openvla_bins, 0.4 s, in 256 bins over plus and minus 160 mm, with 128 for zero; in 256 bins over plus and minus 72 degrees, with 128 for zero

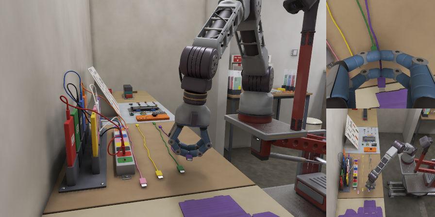R 68 125 638, -8 95 30, 99 10 -3, 0, tips 18 -6 131, 18 5 132, -18 8 130, -18 -7 130. Base. Camera 310, 0 -98 -21

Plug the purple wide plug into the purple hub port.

105 90 167 92 193 152 0 128 128 128 128 128 128 128 128 128 128 128 128 128 128 128
